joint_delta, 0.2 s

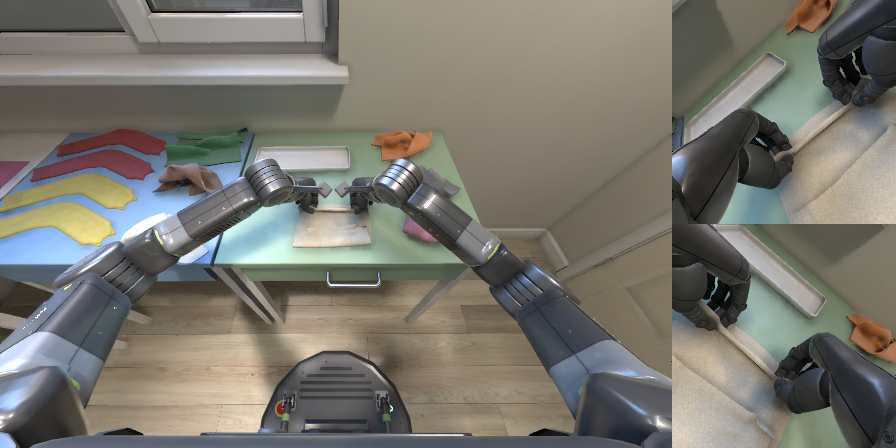R joints 51 24 -50 100 -149 78 -137, 540 -57 774, -5 12 -99, 98 21 -2, 0, tips 16 44 121, 21 57 124, 4 60 124, -13 57 121, -28 59 109. L joints 59 30 -61 101 37 -73 50, 541 70 774, -4 -11 -99, -98 21 2, 0, tips 16 -45 121, 21 -59 124, 4 -61 123, -13 -59 121, -28 -62 110. Torso joints 215. Base. Head 0 48. Camera 129 0 1290, 58 0 -82, 0 -100 0

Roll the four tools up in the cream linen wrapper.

R498502500501501499500500t500504499i500497499m500499500r500499500l500499500 L498500500500501500501499t500497499i500502500m500501501r500501500l500500500 B500500500 E501500
